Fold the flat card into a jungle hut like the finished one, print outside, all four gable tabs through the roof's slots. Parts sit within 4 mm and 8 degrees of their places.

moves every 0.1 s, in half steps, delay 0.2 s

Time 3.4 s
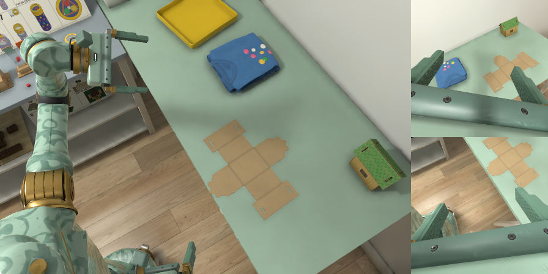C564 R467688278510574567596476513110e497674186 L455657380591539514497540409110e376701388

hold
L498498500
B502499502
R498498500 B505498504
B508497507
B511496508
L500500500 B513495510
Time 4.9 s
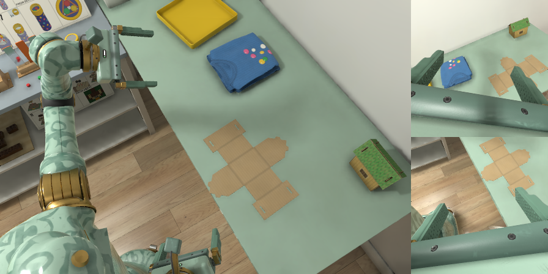C564 R481688285503574568595476522110e518674194 L460657385589539523506540409110e380701385

B528490523
L500500500 B529490523
B530489524
B530489524
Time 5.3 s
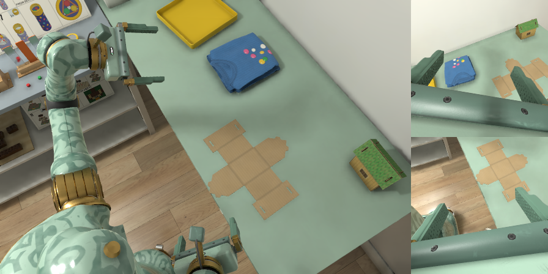C564 R491688290499574568593476528110e533675202 L463657388588539529512540409110e383701383

B530489525
B530489525
B530490525
B529490524
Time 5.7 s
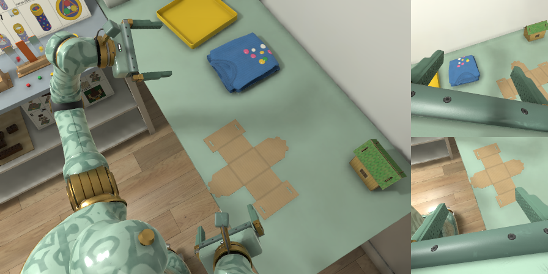C564 R501688296494574567591476534110e549675211 L466657392585539535518540410110e387701382

B528490523
B527490522
B527490521
B525491520
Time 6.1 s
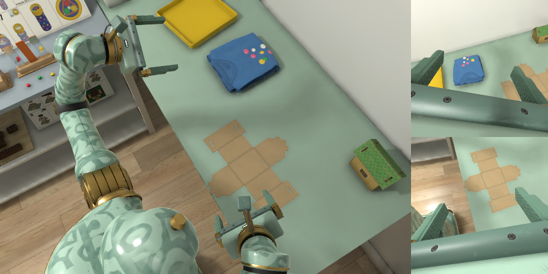C564 R510688303489574567588476541110e565675222 L469657396583539541525540412110e390701380

B523491519
B521492518
B520493516
B518494514
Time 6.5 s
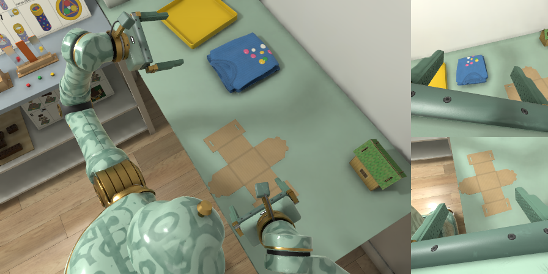C564 R518688309485574566586476546110e577675232 L471657400580539546530540413110e394701379

B516494513
B513495511
B511496509
B508497507
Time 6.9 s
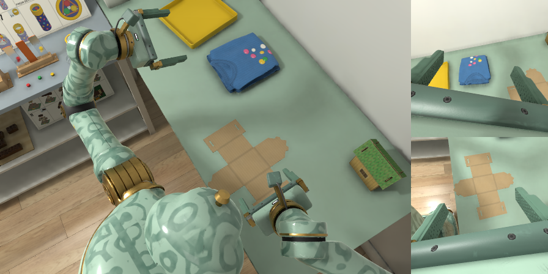C564 R523688314483574565584476549110e586675239 L472657402578539549533540415110e396701379

B506498505
hold
hold
hold
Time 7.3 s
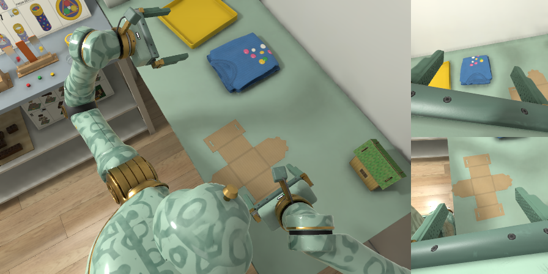C564 R525688316481574565583476551110e590675243 L473657404577539550535540415110e397701378

R500502502500500500497 L505502503500502500497
R503508507500500500489 L517508508498504501489
R505518515498502501500 L531518516495508503500
R505526522497502503488 L544528521495512503488
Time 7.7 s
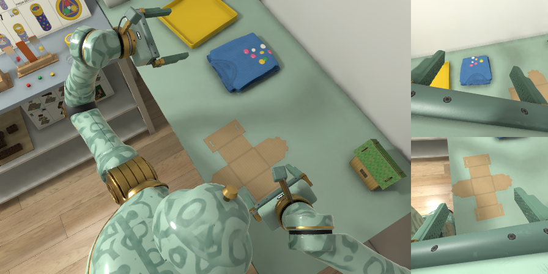C564 R525688316481574565583476551099e590675244 L474658404578539550534540415099e397701378

R508534527497502503500 L559544518495516503500
R508540529497502503489 L571558511493518504489
R508544529497502503500 L577568504491518504500
R508544529499502504488 L579572498491518504488
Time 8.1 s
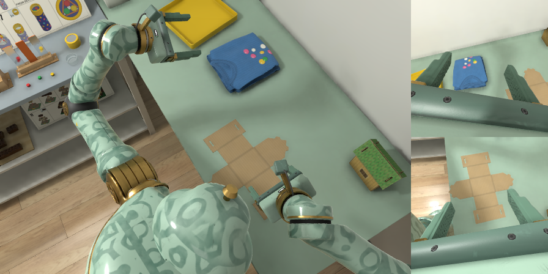C564 R526694321481575564584479550076e590680246 L484665408581543541525538411076e398701379

R508546527499504504500 L578578492493518504500
R507548524497504503489 L575580485493520504489
R505550522497502503500 L573582478493520503500
R506550520497502503489 L570582473493518503489
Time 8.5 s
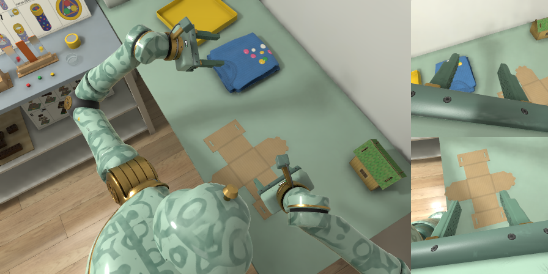C564 R528704327480575563585482549053e589689249 L501681407583549527512533406053e399700380

R505552515497504503500 L566582464493518504500
R502552511497504503488 L561582459491518504488
R499552506497502503500 L556580456491518504500
R500552502497502503489 L552578453491520504489
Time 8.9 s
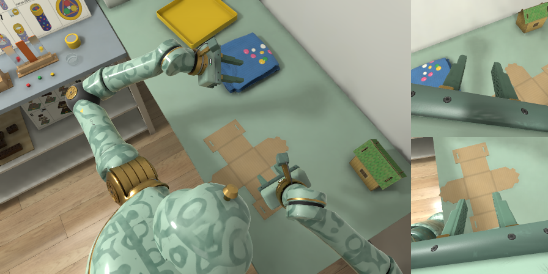C564 R529715331479576561587486547030e588697250 L516699402584553513498527404030e401696382

R500552498497502503500e492548490 L548572454493520504500e538428521
R499552496497502503490 L547570458493518504490e552432524
R497550495497502503500 L549568466491518504500e570440527
R497548497499504504492 L550566479491518504492e576462528
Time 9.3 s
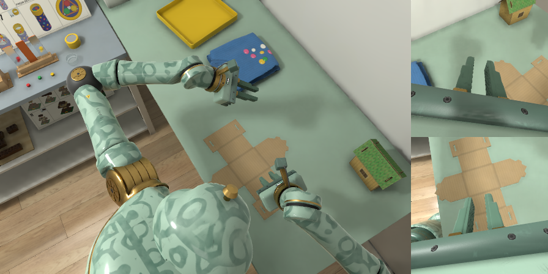C564 R529727332478577560588489547008e587707249 L526715392583556499484522404008e407682386

R500546500497504503500 L551566485492518506500
R500546502497502503500 L551566485492520506500
R501546506497502503500 L551564483493520504500
R502548511497502503500 L549564485493518503500
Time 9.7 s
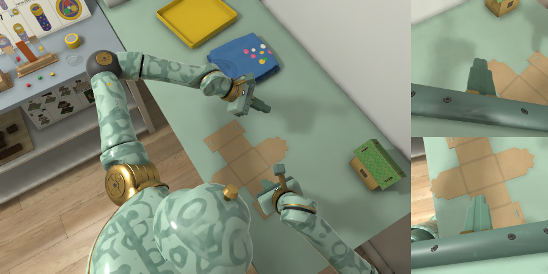C564 R529737332477578559589493545000e585715247 L537730388579559485471514405000e422674391

R503546515497502503500 L549562485493518504500e571538515
R503546515497504503500 L547562484491518504500e576534510
R503546515497504503500 L547560484491518504500e581526505
R503546513497502503500 L542558485493518504500e584512499
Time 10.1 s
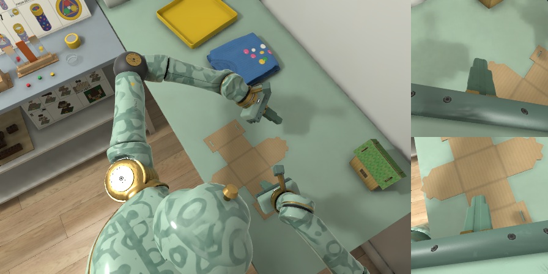C564 R530748334476578557590496544000e582721246 L548744384574560471458508410000e438681395

R502540511 L536552488493516503500e581504494
R502530509500502502500 L529538490496512501500e572494490
R501518506 L520524494498508501500e549496491
R500510502 L511512496e530498495
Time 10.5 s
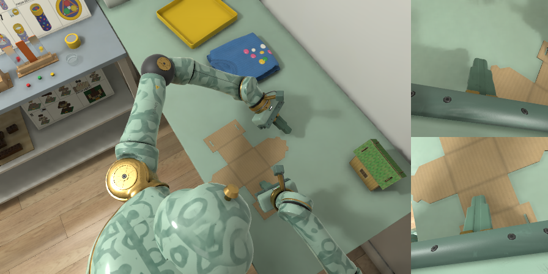C564 R530757337475579556591499542000e579727245 L557756381568560458447501415000e455684395

R500504502 Le515498497
R500500500 L500500500500500500500
hold
hold
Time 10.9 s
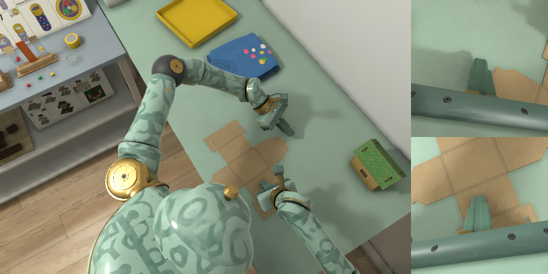C564 R530759338475579556591499542000e578729245 L559758381567560456445500416000e463683394

R503500507
R503500513 L500500502
R503502513 L501500504
R502506509 L501502504
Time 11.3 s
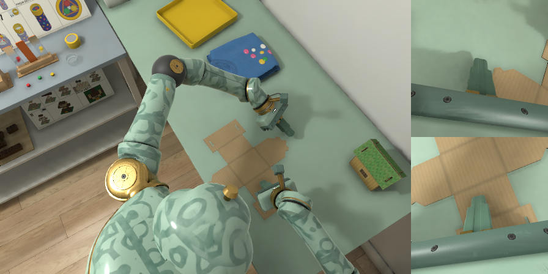C564 R531759339475579556591499542000e578729245 L559759381567560456445500416000e463683394

R501508506 L501502504
R501510504 L501502502e507496497
R501512502 L501502504e509494498
R500512500 L501500504500498500500e506498499
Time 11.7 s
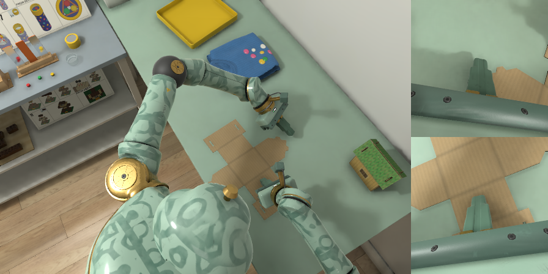C564 R531761341475579556591499542000e577729247 L559759382567560456445500416000e464684394

R498512500 L501502506e504500499
R498510500 Le504500499
R500510500 L499504504
R502508500 L501504504
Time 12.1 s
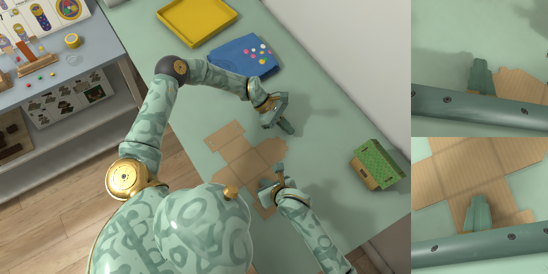C564 R531764341475579556591499542000e576730247 L560760383567560457446500416000e465683393

R513508507 L501502504e507496497
R523508516498500500500 L501502504e507496497
R530508519498500500500 L501502504e504500499
R526508519 L501504504e502504500
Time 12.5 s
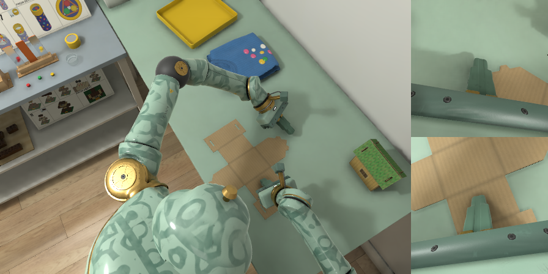C564 R533764342474578557591500542000e576731246 L560760384567560457446500416000e466684393

Le502502500
R504508501 L501500502
R500508498
hold
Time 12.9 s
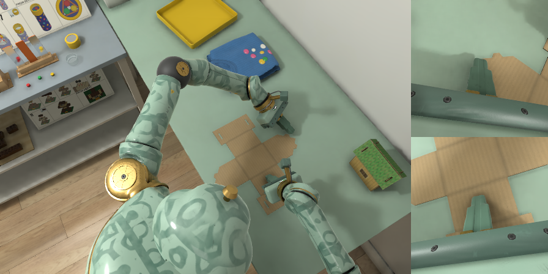C564 R536764345474578556591500542000e577729248 L560761385567560457446500416000e467684393

hold
R500510498 L507500497501500502500
R500512498 L514502495504502507500
L516504493504504507500
L511506496504504507500
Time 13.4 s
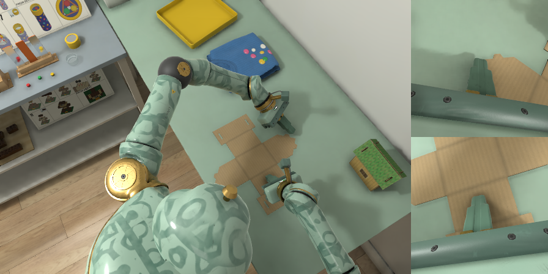C564 R536764345474578557591500542000e577729248 L561761384566561457446500416000e468684393

L507510497503504505500
L504510499503504505500
L502512499
L500512500501500502500
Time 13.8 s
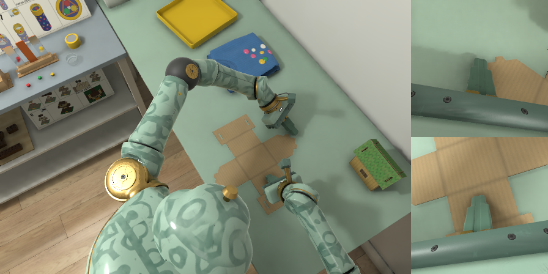C564 R536764345474578557591500542000e577730248 L563763383562566457443500418000e473682391

L496508493
L493504488
L493502486
L496500491
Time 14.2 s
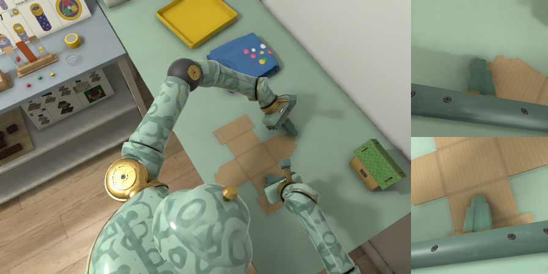C564 R536764345474578557591500542000e577730248 L563764383561567458443501418000e474683390

L497494493
L497488495
L497476493
L494468492
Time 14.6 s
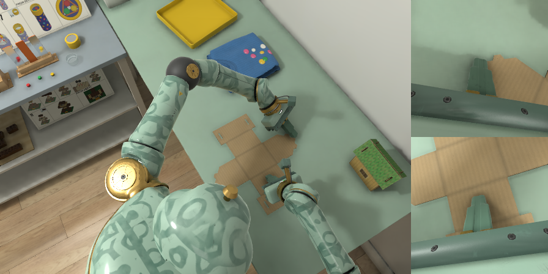C564 R536764345474578557591500542000e577730248 L563764382561567458443501418000e473682390

L490458489e486460499
L483454486e484454498
L478452480
L471454477
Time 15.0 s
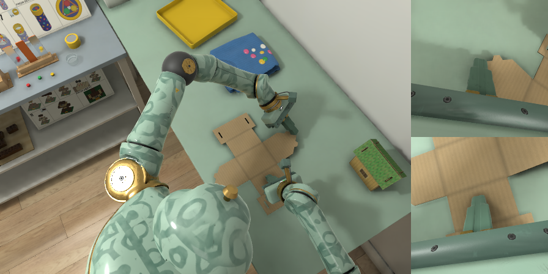C564 R536764345474578557591500542000e577730248 L562756382561567458443501418000e471676390

L465458473
L464464471498502501500
L474480478
hold
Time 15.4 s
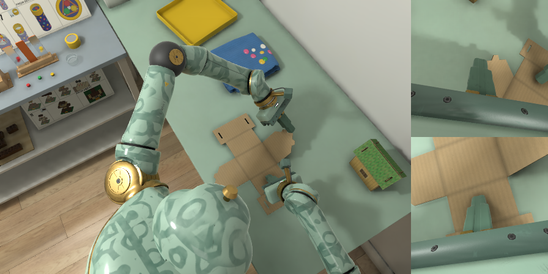C564 R536764345474578557591500542000e577730248 L556746378562567459443501418000e465667390

hold
hold
hold
hold
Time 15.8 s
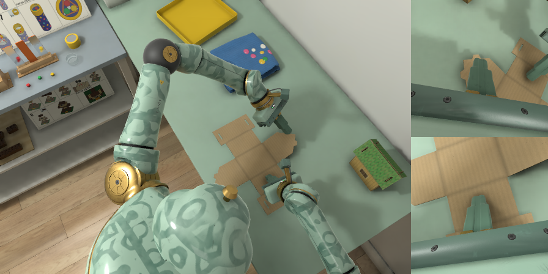C564 R536764345474578557591500542000e577730248 L553745376561567458443500418000e462664390

L495500530
L491506557
L491532564
L496558551
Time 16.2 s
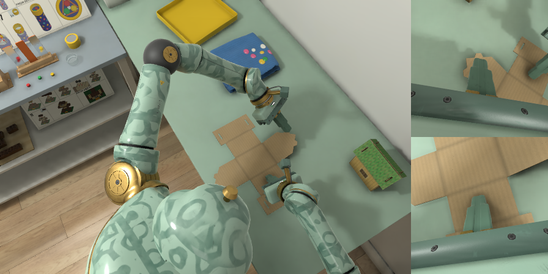C564 R536764345474578557591500542000e577730248 L553745380561567457442500418000e462665391

L500574533
L503576515
L505556495
L510532482
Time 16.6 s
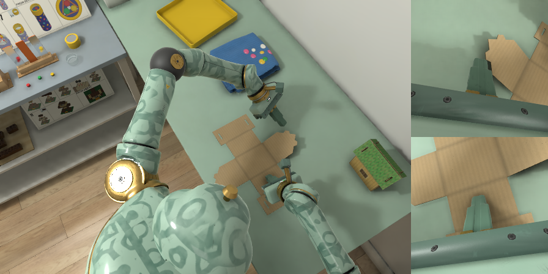C564 R536764345474578557591500542000e577730248 L553757389561567457442500418000e464675393

L513510478
L511498480
L500482482
L486470482500502500500
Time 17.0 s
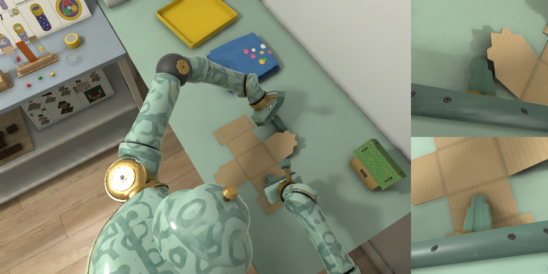C564 R536764345474578557591500542000e577730248 L555763386561567457442500418000e467680393

L472460479499504498500
L463456473497508497500
L453462464495514497500
L446470459495518495500
